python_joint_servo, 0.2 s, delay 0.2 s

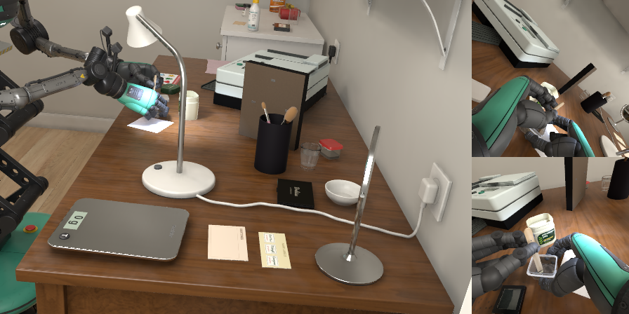R joints 28 25 -52 105 -1 -47 96, 509 47 19, 21 68 -70, 96 -28 2, 32, tips 15 21 124, 24 67 125, 7 68 125, -10 43 56, -22 42 51. L joints -1 30 -28 118 -32 -21 138, 500 64 93, 54 -82 -19, -83 -55 2, 0, tips 15 -42 124, 23 -54 125, 7 -53 125, -11 -43 56, -22 -42 51. Torso joints 220. Base. Camera 737 -1382 529, 1 91 -41, 100 3 9
right.servo_j([0.480, 0.439, -0.911, 1.841, -0.019, -0.826, 1.680])
right.gripper.move(0.032)
right.move_thumb(0.015, 0.021, 0.124)
right.move_index(0.024, 0.067, 0.125)
right.move_middle(0.007, 0.068, 0.125)
right.move_ring(-0.010, 0.043, 0.056)
right.move_little(-0.022, 0.042, 0.051)
left.servo_j([-0.017, 0.522, -0.488, 2.055, -0.562, -0.374, 2.408])
left.gripper.move(0.000)
left.move_thumb(0.015, -0.042, 0.124)
left.move_index(0.023, -0.054, 0.125)
left.move_middle(0.007, -0.053, 0.125)
left.move_ring(-0.011, -0.043, 0.056)
left.move_little(-0.022, -0.042, 0.051)
torso.move(0.220)
base.move(0.000, 0.000, 0.000)

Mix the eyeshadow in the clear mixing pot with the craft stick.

right.gripper.move(0.017)
right.move_thumb(0.016, 0.042, 0.119)
right.move_index(0.023, 0.058, 0.123)
right.move_middle(0.006, 0.059, 0.121)
right.move_ring(-0.010, 0.042, 0.056)
right.move_little(-0.021, 0.042, 0.051)
left.servo_j([-0.019, 0.518, -0.479, 2.051, -0.615, -0.364, 2.372])
left.move_thumb(0.015, -0.058, 0.117)
left.move_index(0.021, -0.046, 0.122)
left.move_middle(0.005, -0.045, 0.121)
